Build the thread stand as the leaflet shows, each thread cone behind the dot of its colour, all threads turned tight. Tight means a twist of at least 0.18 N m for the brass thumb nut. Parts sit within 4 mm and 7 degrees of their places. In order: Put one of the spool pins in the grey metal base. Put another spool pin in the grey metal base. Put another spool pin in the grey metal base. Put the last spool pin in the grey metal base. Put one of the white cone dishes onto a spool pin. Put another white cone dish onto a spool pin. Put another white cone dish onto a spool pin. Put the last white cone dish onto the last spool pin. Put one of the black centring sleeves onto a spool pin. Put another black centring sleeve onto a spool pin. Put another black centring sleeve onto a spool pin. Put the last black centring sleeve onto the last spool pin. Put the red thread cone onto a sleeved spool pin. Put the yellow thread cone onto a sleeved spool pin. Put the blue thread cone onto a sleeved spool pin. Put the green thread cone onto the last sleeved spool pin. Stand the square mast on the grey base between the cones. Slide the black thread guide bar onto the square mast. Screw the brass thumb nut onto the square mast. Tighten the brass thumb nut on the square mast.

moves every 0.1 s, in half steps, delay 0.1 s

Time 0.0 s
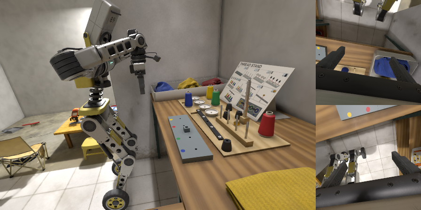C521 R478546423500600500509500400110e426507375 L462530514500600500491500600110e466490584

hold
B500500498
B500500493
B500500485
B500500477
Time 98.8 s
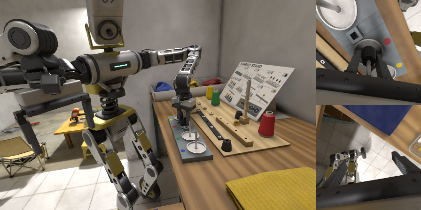C521 R443546325500600500439500421110e372507326 L526593420500600500424500565049e552512481

hold
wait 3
L500472500
L505448504499498502500
L527448518495494503500
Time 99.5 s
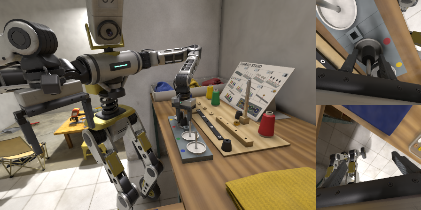C521 R443546325500600500439500421110e372507326 L526589420500600500424500565050e552509484

L551464535491488505500
L569482548486484507500
L579494556484480510508
L586500556484480510500
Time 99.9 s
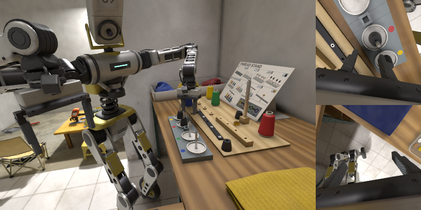C521 R443546325500600500439500421110e372507326 L537582428496600492418501557055e547510505

L590502552484480510500
L595502543484478510500
L599502531482478509500
L602504518484478507500
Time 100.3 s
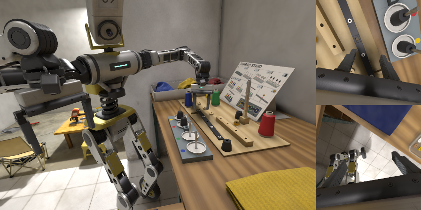C521 R443546325500600500439500421110e372507326 L557582438490597478410501543058e541513518

L605506505482478506500e505502491
L606508492482478506500e515502473
L608508484482478506500e523506460
L609508476482480503500e525512448
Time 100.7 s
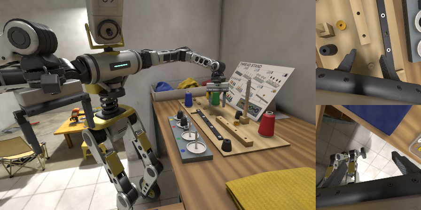C521 R443546325500600500439500421110e372507326 L580584438490593464404500528058e544514512

L604508475482480503500
L587506477485482503500
L567504483489486501500
L536502491494492500500
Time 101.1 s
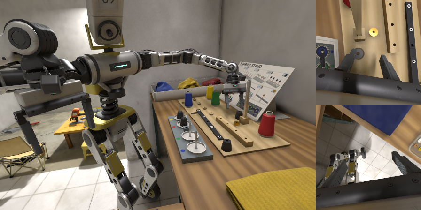C521 R443546325500600500439500421110e372507326 L600585434493587452401500514058e549518501

L513502498
hold
L498500499
L498504499
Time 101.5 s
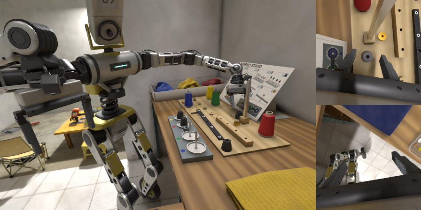C521 R443546325500600500439500421110e372507326 L603585433494586450401500512058e549519500

L498526499
L498548499
L498550499
L500536500
